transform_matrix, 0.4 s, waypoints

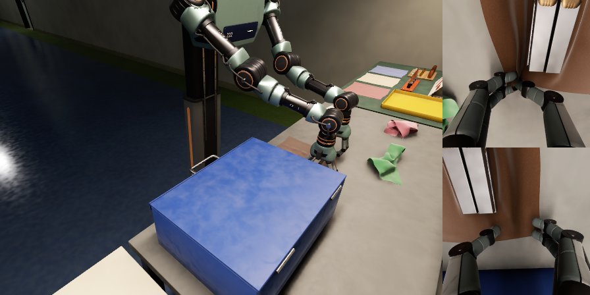R 595 -101 840, 0 0 -100, 100 0 0, 52, tips 0 -35 145, 12 34 147, -12 34 146. L 580 108 836, 3 0 -100, -100 0 -3, 0, tips 0 4 142, 12 -6 145, -12 -6 145. Base. Camera 832 -922 1458, -56 64 -54, 75 66 0
right matrix: -0.003 1.000 -0.001 0.595 1.000 0.003 -0.001 -0.101 -0.001 -0.001 -1.000 0.840; gripper: 0.052; thumb: 0.000 -0.035 0.145; index: 0.012 0.034 0.147; middle: -0.012 0.034 0.146
left matrix: -0.001 -0.999 0.033 0.580 -1.000 0.001 -0.001 0.108 0.001 -0.033 -0.999 0.836; gripper: 0.000; thumb: 0.000 0.004 0.142; index: 0.012 -0.006 0.145; middle: -0.012 -0.006 0.145
base: 0.000 0.000 0.000

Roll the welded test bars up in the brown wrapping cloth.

right matrix: -0.004 1.000 -0.002 0.595 1.000 0.004 -0.001 -0.101 -0.001 -0.002 -1.000 0.837; index: 0.012 0.034 0.146
left thumb: 0.000 -0.010 0.135; index: 0.012 0.007 0.139; middle: -0.012 0.007 0.139
